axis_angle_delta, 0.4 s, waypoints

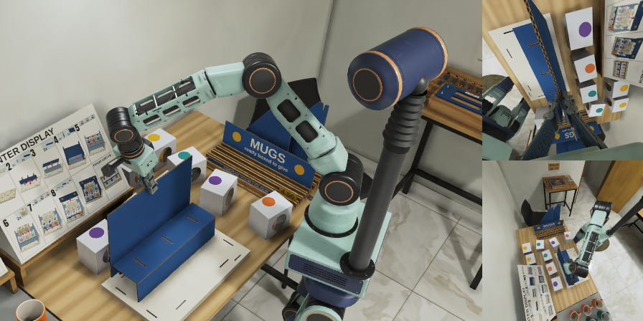R 519 145 263, -8 -33 -94, 97 -22 0, 3. Base. Camera -108 1189 1388, 26 -72 -64, -91 -40 9

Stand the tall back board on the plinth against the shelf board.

position: -0.6 -0.1 -0.4; rotation: 0.00 0.01 -1.00 0.5; gripper: 0.0
